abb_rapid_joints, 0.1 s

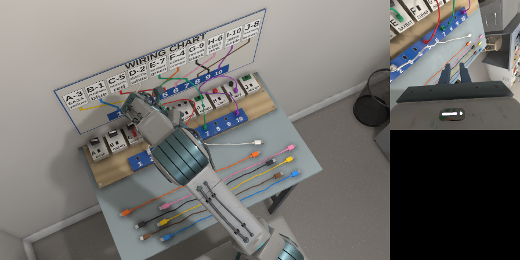R joints -29 44 -20 94 -17 67 49, 539 20 212, -24 -55 -80, -38 -71 60, 22. Torso joints 590. Base. Camera 41 237 1358, 39 -20 -90, -44 -90 1
MoveAbsJ [-28.8,43.6,-19.7,94.3,-17.2,67.1,48.8], vmax, fine, tool0;
g_MoveTo 21.7;
Set_torso [590.4];
Set_base [0.0,0.0,0.0];

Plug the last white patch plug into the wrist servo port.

MoveAbsJ [-22.2,42.0,-18.0,98.5,-22.4,65.8,31.8], vmax, fine, tool0;
